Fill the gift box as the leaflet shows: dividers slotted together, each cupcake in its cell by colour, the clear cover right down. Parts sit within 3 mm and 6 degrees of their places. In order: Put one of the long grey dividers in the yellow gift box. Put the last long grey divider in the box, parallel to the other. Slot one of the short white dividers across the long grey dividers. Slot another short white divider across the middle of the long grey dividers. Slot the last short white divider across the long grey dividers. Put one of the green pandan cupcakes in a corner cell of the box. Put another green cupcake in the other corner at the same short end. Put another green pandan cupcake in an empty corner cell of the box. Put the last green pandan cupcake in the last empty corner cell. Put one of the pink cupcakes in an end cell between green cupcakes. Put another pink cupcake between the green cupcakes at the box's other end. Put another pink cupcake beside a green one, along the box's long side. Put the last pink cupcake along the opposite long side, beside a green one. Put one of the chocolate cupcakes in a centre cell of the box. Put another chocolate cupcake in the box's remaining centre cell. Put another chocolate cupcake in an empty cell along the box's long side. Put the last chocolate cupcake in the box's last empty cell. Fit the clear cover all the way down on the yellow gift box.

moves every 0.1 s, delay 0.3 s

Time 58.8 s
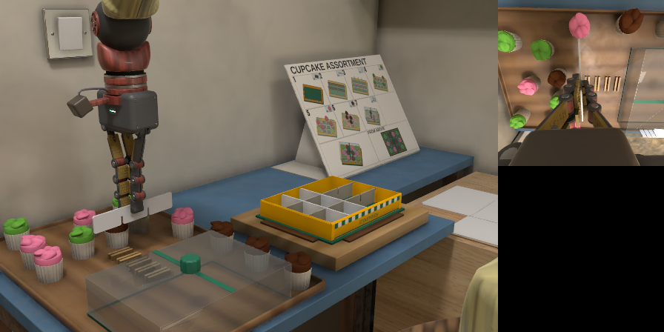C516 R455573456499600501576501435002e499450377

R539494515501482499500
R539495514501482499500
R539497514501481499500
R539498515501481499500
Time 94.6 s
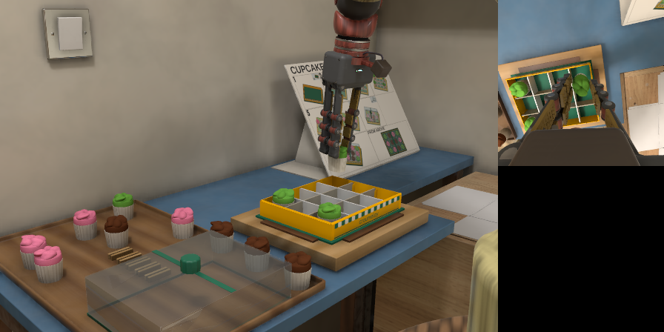C516 R544564508493599510581500559032e546466400

R500513499
R499521499
R500522499
R501518498
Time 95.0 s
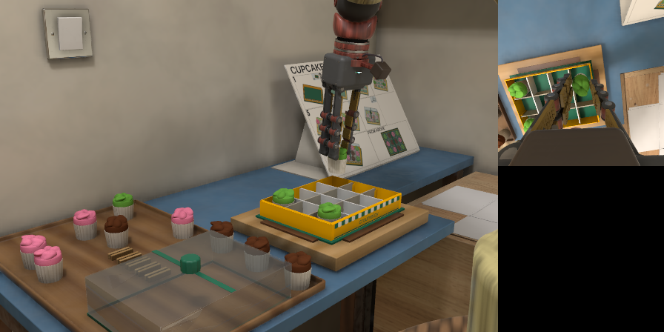C516 R544565509493599510581500559032e546467400

R501511498
R500506497
R500506497
hold
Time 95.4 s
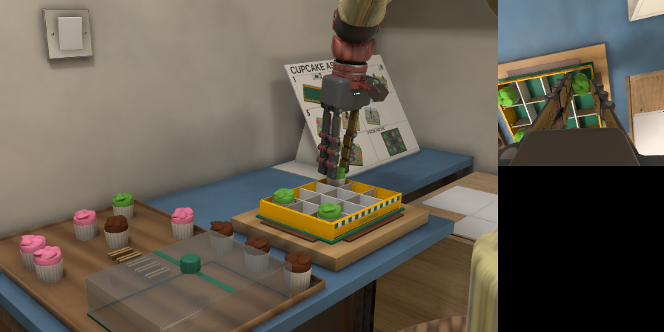C516 R544575509493599509581500559032e546472402

hold
R501499498
hold
R501499498500501500511
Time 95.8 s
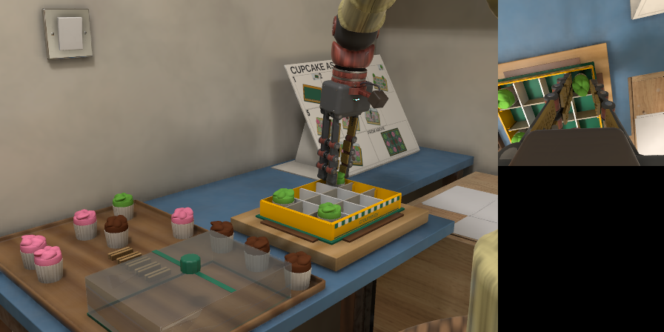C516 R544578509492599510581500559032e546474402

hold
hold
hold
hold
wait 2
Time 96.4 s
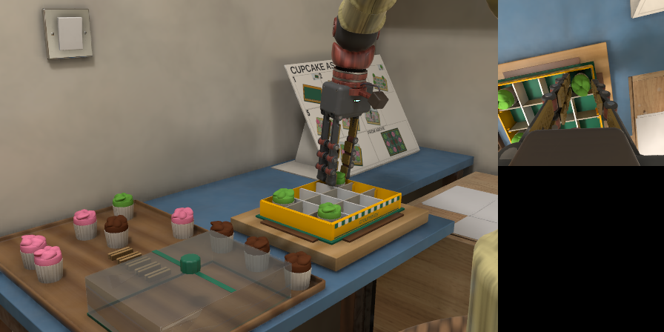C516 R544578509493599509581500558041e546474402

hold
R500492499
R499485498
R493481497
R484482496501500500508
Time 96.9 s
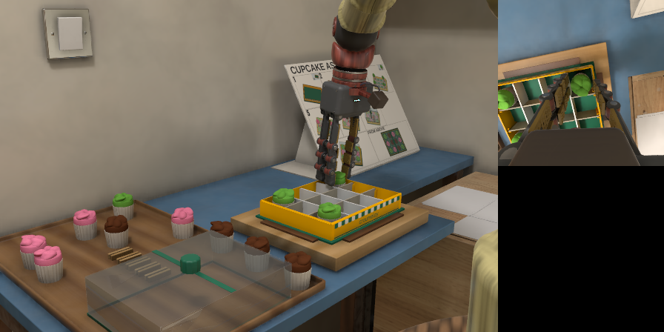C516 R544578509493599510581500558044e546474402

R469485495
R456489493
R450493492500500501500
R449495492501499501500
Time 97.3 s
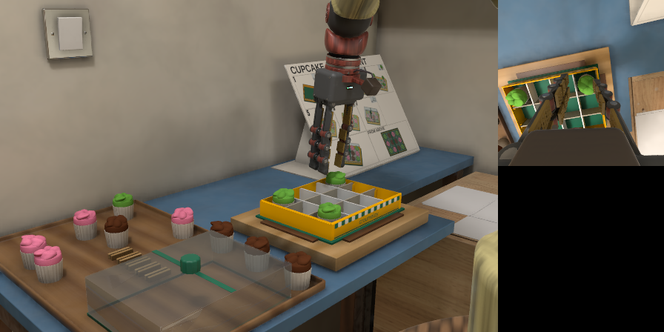C516 R539571508493599511581500558044e544469401

R449496491501499501500
R449496491501500501500
R450498491
R449498492501500501500
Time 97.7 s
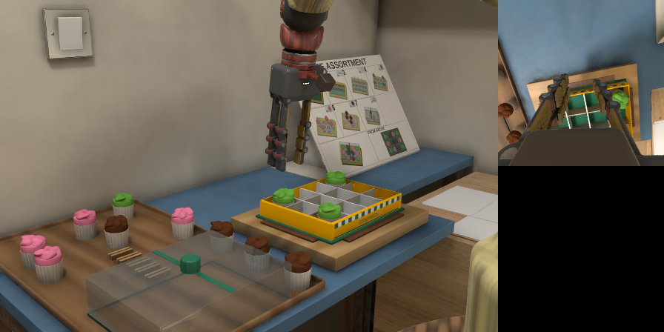C516 R516569505492599511581500559044e534466399

R449498492501500502500
R449497492501500502500
R449498491
R449498491501500501500
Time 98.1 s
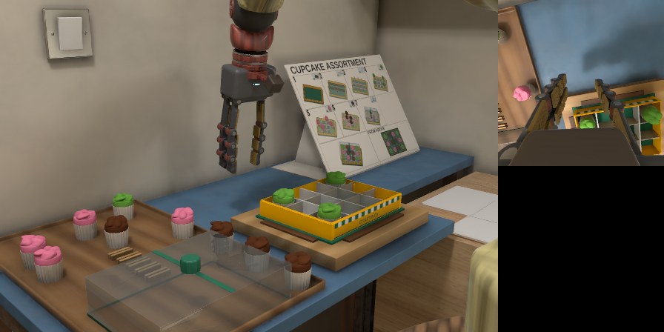C516 R494569502491599512581500559052e523465397

R449498492502500501500
R449498492
R450499491501500501500
R452499492501500502500
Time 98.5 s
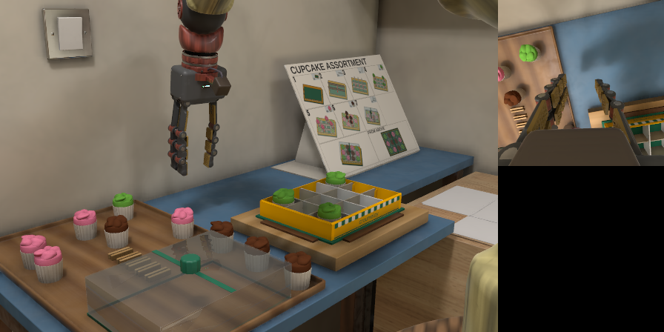C516 R471569499490599513581500559052e512468395

R458501493
R466504493501500501500
R478505495
R488505496
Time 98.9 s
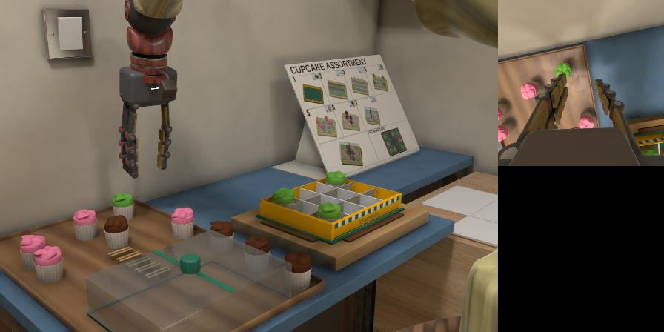C516 R452569497489598515581500558052e501473393

R495502497
hold
hold
hold
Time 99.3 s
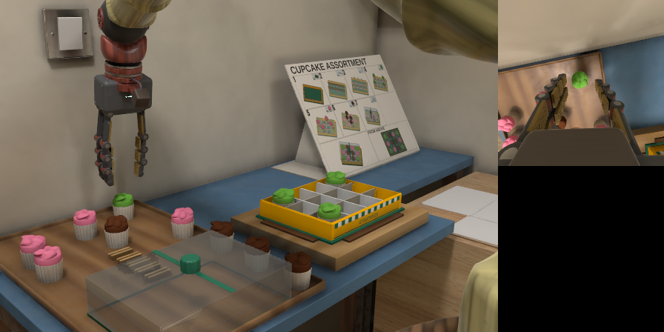C516 R440573495489598515581500558052e495479393

R501505498
R501512498
R501519498
R501519498
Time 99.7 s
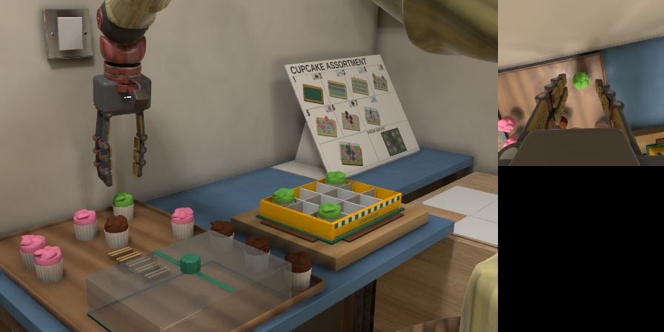C516 R440573495488598515581500558052e495479393

R501516498
R501511498
hold
R501499497
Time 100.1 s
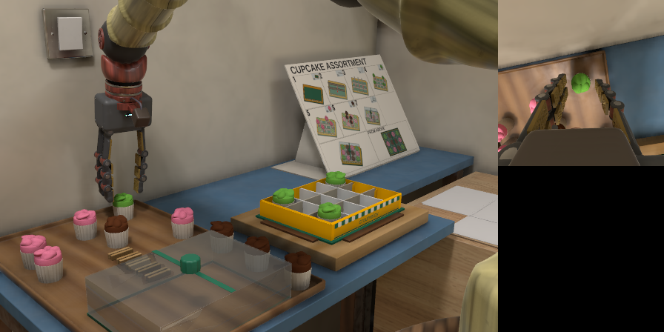C516 R440582495489598515581500558052e494484394

hold
R501498498500499500478
hold
hold
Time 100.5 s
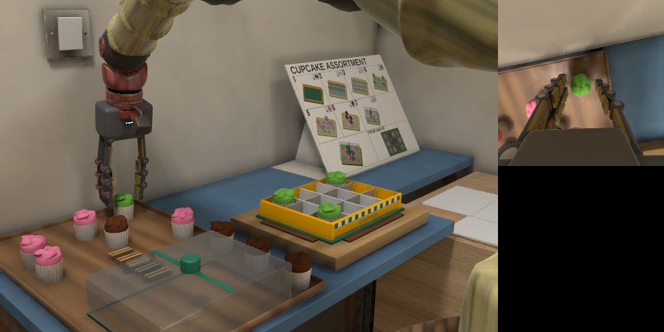C516 R440584495488598515581500558052e494486394

hold
hold
R501498497
hold
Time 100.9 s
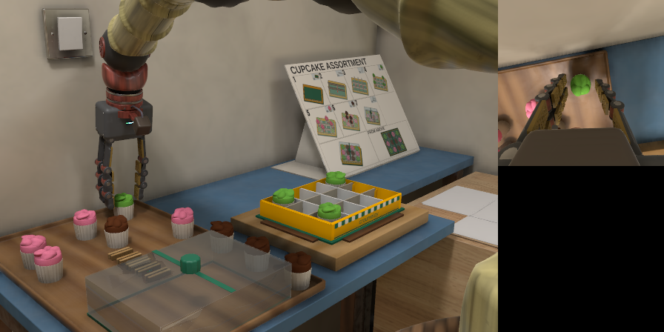C516 R440584495488598515581501559051e494486394

hold
hold
hold
hold
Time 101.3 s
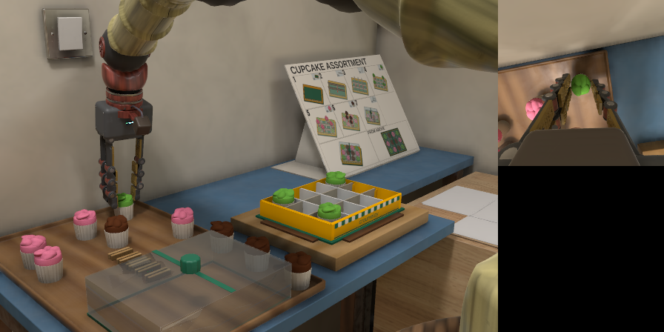C516 R440584495488598515581500559036e494486394

hold
R502489498
R503477498
R506461498
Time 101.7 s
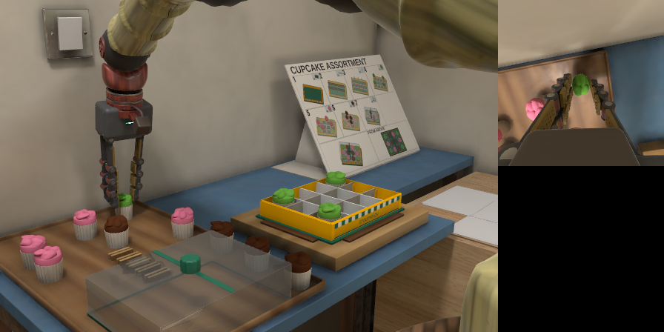C516 R440584495488598515581501559033e494486394

R513454497
R528460497
R543474496
R553487496
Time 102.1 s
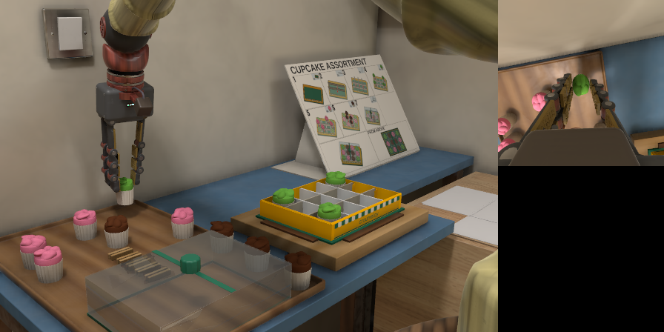C516 R441573495488598515581500559032e495480393

R555494496
R555498496
R555498496
R556497496
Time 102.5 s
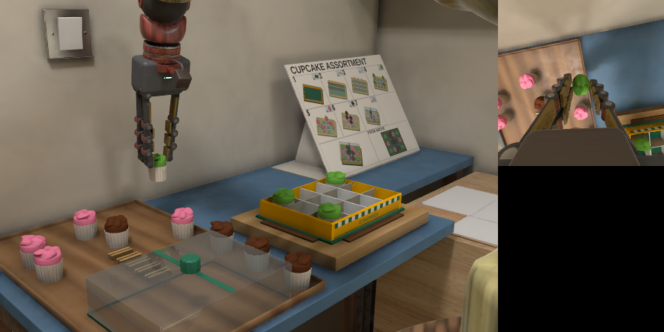C516 R460564494488598516581500559032e505464390

R557497495
R556497496
R556498496
R556498496
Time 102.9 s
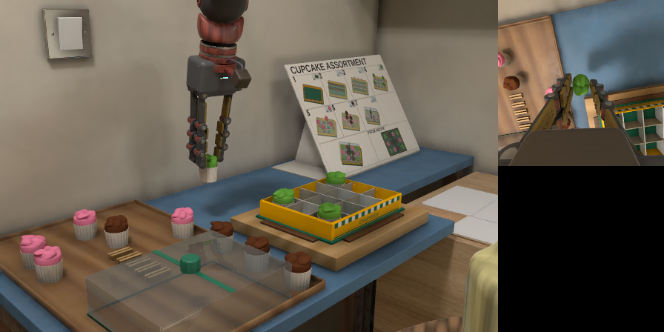C516 R484564493488598516581501559032e517455389

R556498495
R556498496
R556497496
R556498496
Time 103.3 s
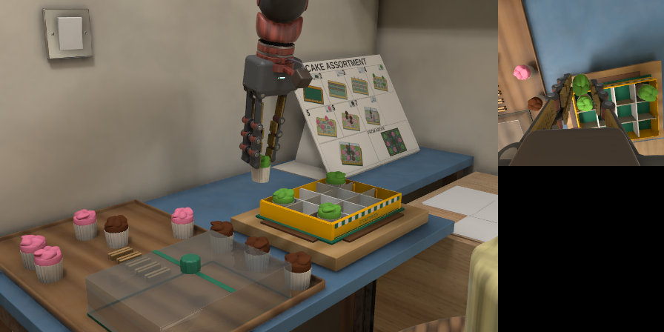C516 R509564492488598515581501559032e529450388

R556498496
R555498496
R553498496
R548498496
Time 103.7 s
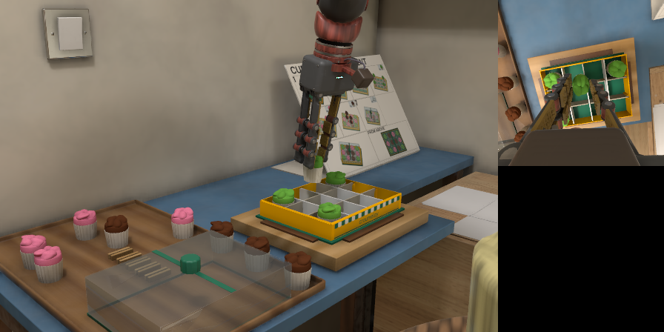C516 R533564491488598515581501559032e541447387

R540498497
R529498498
R519498498
R509498498
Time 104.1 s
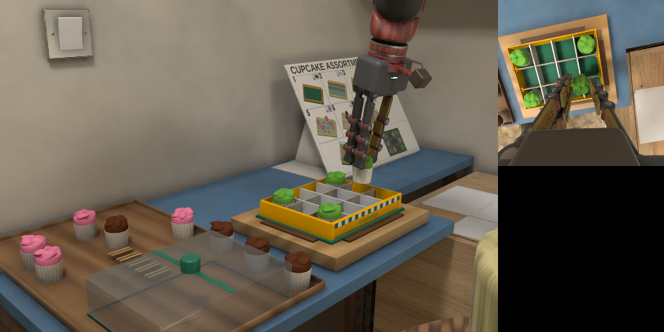C516 R555564490488598515581501559032e552447387

hold
hold
hold
hold
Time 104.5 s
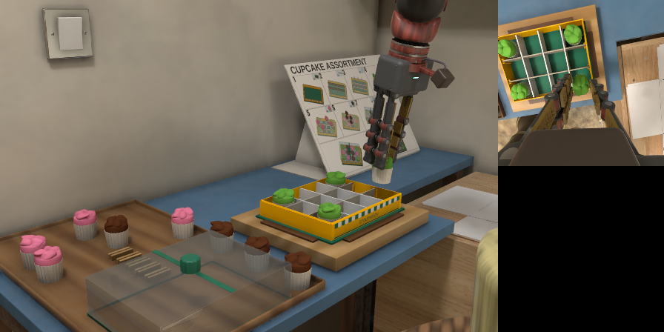C516 R562564490488598515581500559032e557448387

R501505499
R500513499
R500521499
R500522499
R501518499
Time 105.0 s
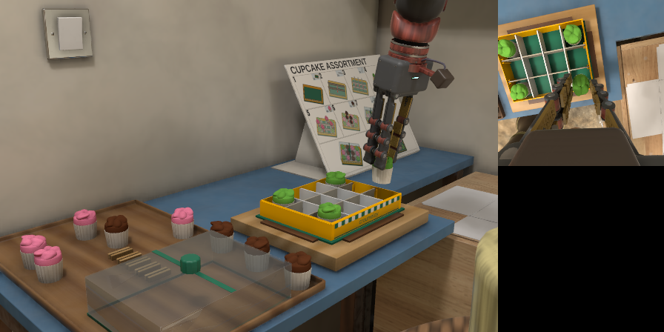C516 R562565490489598515581500559032e557448387

R501511499
R501508497
R500506498
hold
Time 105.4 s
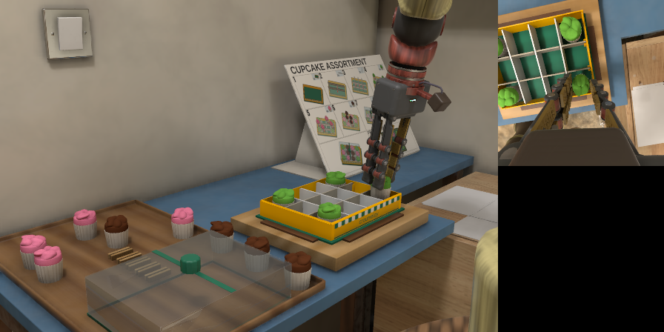C516 R562575490489598515581500559032e557453390

hold
hold
R500500498500501501511
hold
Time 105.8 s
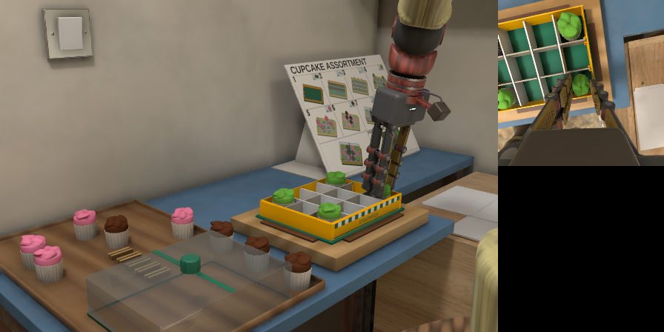C516 R562578490489598515581500559032e557455390

R501500498500500500500
hold
hold
hold
hold
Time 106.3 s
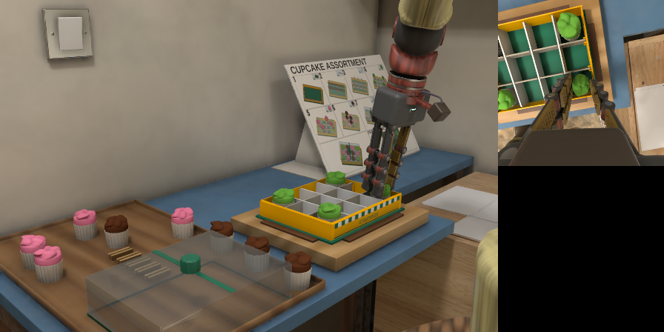C516 R562578490488598516581501558033e557455390

hold
R500491499
R499484498
R492481496
R483483493500500500508
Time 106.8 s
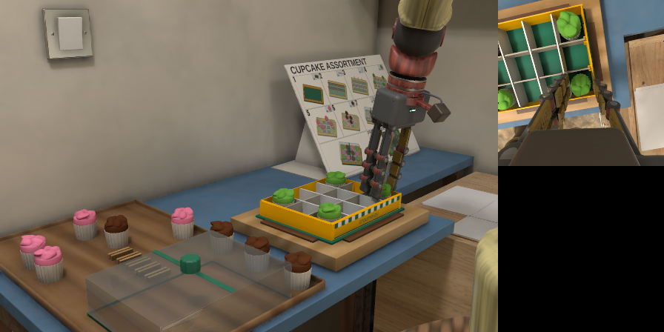C516 R562578490488598515581501559043e557455390

R469486489
R456489486499500499500
R450493484498500499500
R450495484498500499500
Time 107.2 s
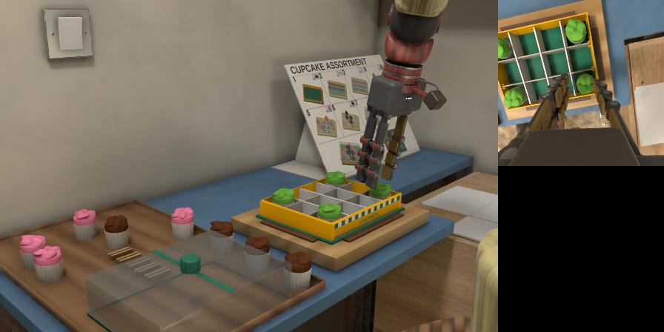C516 R558572489488598516581500558043e555450388

R451497483498500499500
R451497483498500499500
R450498483
R450498483498499500500
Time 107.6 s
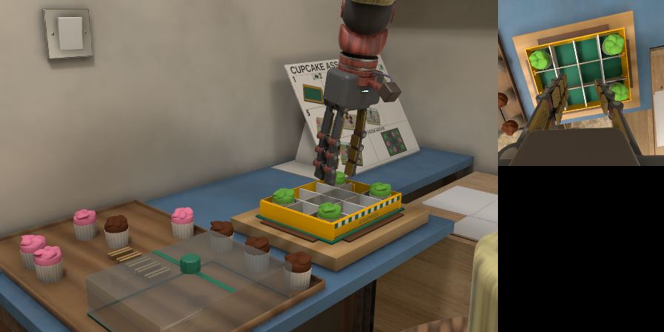C516 R538569482490599514581500558051e544445384

R450498484498499499500
R450498484498500499500
R449498483498500499500
R450497483
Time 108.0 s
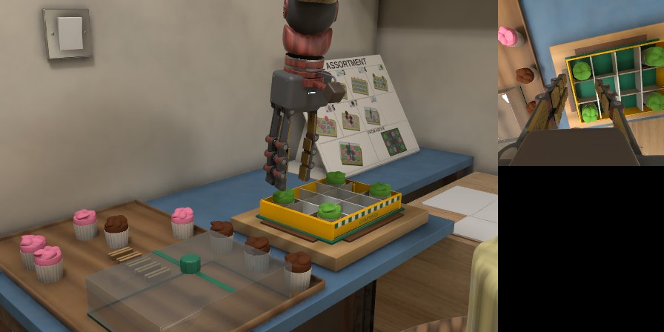C516 R516569476492599511581500559051e533442381

R450498484498500500500
R450498483498500500500
R450498483498500499500
R450498484
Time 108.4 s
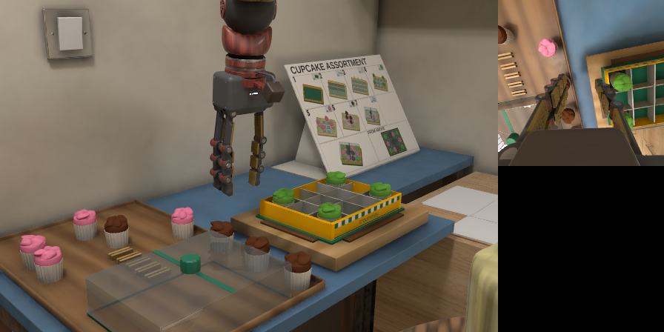C516 R493569469494599509581500559051e521442378

R450499483498500500500
R450498483498500500500
R450497484499500499500
R450498484499500499500
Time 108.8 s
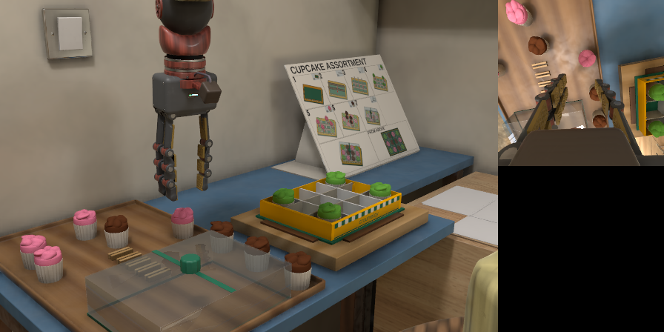C516 R474569463496600506581500558051e509444376

R450498483498500500500
R450498483498500500500
R451500483
R452501484499499500500
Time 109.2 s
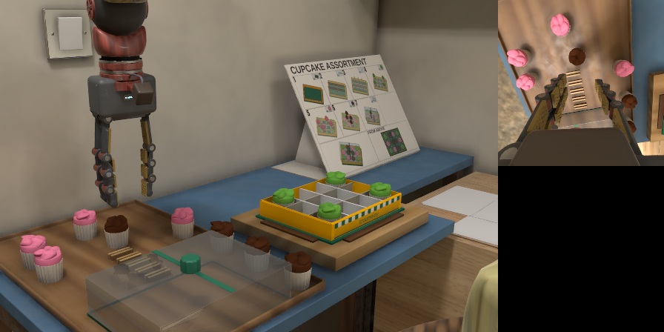C516 R449569455498600504581500558051e497448374

R458502486
R466503489499500500500
R478505492
R488506494
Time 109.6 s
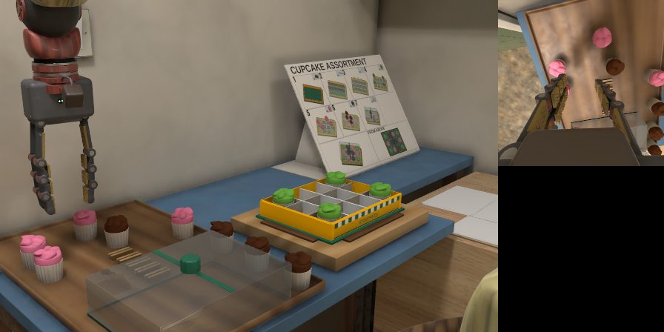C516 R427570449499600501581500559051e486455372

R496503497
R499499498
hold
hold
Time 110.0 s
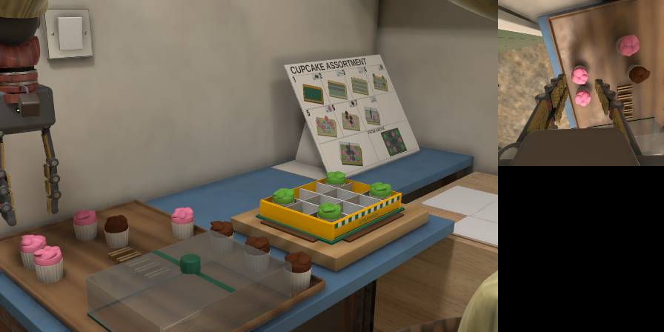C516 R416573445500600500581500559051e479461372

R501505499
R501512499
R502519498
R501520498
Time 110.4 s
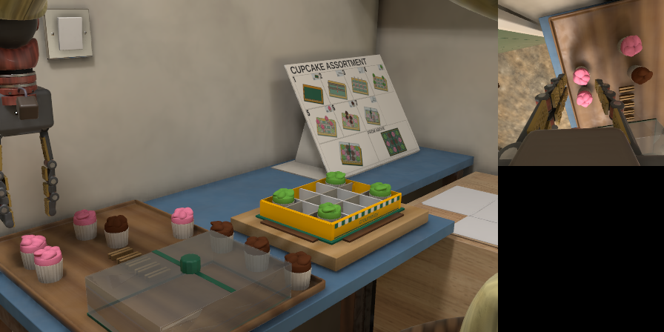C516 R415573445499600500581501559051e479461372

R501517498
R501511499
R501504498
hold
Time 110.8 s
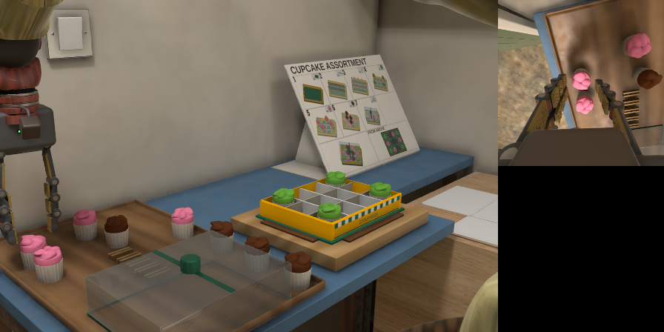C516 R415581445499600500581501559051e478465373

hold
R501498499500500500479
R501499499
hold
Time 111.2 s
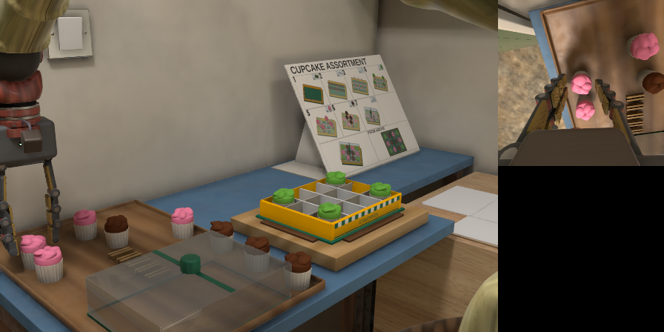C516 R415584445499600500581501559051e478467373

hold
hold
hold
hold
